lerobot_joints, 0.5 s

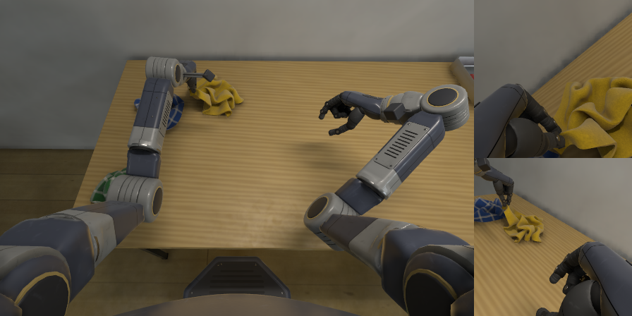R joints 1 32 40 93 35 -110 -39, 491 -244 982, -3 45 -89, 90 39 17, 21, tips 15 21 124, 15 72 125, 6 43 75, -10 40 66, -21 39 60. L joints -1 42 -6 60 3 -55 2, 699 147 910, 16 -2 -99, -98 8 -16, 0, tips 15 -41 126, 16 -55 127, 6 -45 63, -10 -43 56, -22 -42 51. Torso joints 635. Base. Head 0 60. Camera 101 0 1479, 49 0 -87, 0 -100 0
{"right_j1.pos": 1.2, "right_j2.pos": 31.6, "right_j3.pos": 39.5, "right_j4.pos": 92.9, "right_j5.pos": 35.1, "right_j6.pos": -109.9, "right_j7.pos": -39.2, "right_grip.pos": 22, "right_thumb_x.pos": 14.8, "right_thumb_y.pos": 21.4, "right_thumb_z.pos": 124.0, "right_index_x.pos": 14.8, "right_index_y.pos": 72.3, "right_index_z.pos": 125.3, "right_middle_x.pos": 5.9, "right_middle_y.pos": 43.0, "right_middle_z.pos": 74.6, "right_ring_x.pos": -9.8, "right_ring_y.pos": 40.2, "right_ring_z.pos": 65.9, "right_little_x.pos": -21.4, "right_little_y.pos": 38.6, "right_little_z.pos": 59.9, "left_j1.pos": -1.1, "left_j2.pos": 41.5, "left_j3.pos": -5.9, "left_j4.pos": 60.2, "left_j5.pos": 2.7, "left_j6.pos": -55.0, "left_j7.pos": 2.2, "left_grip.pos": 0, "left_thumb_x.pos": 15.0, "left_thumb_y.pos": -41.0, "left_thumb_z.pos": 125.9, "left_index_x.pos": 16.2, "left_index_y.pos": -55.3, "left_index_z.pos": 126.6, "left_middle_x.pos": 6.2, "left_middle_y.pos": -45.0, "left_middle_z.pos": 62.7, "left_ring_x.pos": -9.8, "left_ring_y.pos": -42.7, "left_ring_z.pos": 55.7, "left_little_x.pos": -22.0, "left_little_y.pos": -42.1, "left_little_z.pos": 50.8, "t1.pos": 635.1, "forward.pos": 0.0, "left.pos": 0.0, "turn_left.pos": 0.0, "pan.pos": 0.0, "tilt.pos": 60.2}

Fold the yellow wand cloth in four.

{"right_j1.pos": 1.2, "right_j2.pos": 31.6, "right_j3.pos": 39.5, "right_j4.pos": 92.9, "right_j5.pos": 35.1, "right_j6.pos": -109.9, "right_j7.pos": -39.2, "right_grip.pos": 22, "right_thumb_x.pos": 14.6, "right_thumb_y.pos": 21.3, "right_thumb_z.pos": 124.0, "right_index_x.pos": 14.5, "right_index_y.pos": 72.3, "right_index_z.pos": 125.2, "right_middle_x.pos": 5.7, "right_middle_y.pos": 43.1, "right_middle_z.pos": 74.7, "right_ring_x.pos": -9.8, "right_ring_y.pos": 40.3, "right_ring_z.pos": 65.7, "right_little_x.pos": -21.2, "right_little_y.pos": 38.6, "right_little_z.pos": 60.0, "left_j1.pos": -2.5, "left_j2.pos": 37.2, "left_j3.pos": -6.7, "left_j4.pos": 76.7, "left_j5.pos": 2.9, "left_j6.pos": -56.2, "left_j7.pos": 1.9, "left_grip.pos": 0, "left_thumb_x.pos": 20.8, "left_thumb_y.pos": -85.2, "left_thumb_z.pos": 102.2, "left_index_x.pos": 25.5, "left_index_y.pos": -12.4, "left_index_z.pos": 100.5, "left_middle_x.pos": 6.2, "left_middle_y.pos": -45.0, "left_middle_z.pos": 62.6, "left_ring_x.pos": -10.3, "left_ring_y.pos": -42.6, "left_ring_z.pos": 55.6, "left_little_x.pos": -21.5, "left_little_y.pos": -41.7, "left_little_z.pos": 50.9, "t1.pos": 635.1, "forward.pos": 0.0, "left.pos": -0.1, "turn_left.pos": 0.0, "pan.pos": -0.1, "tilt.pos": 60.2}
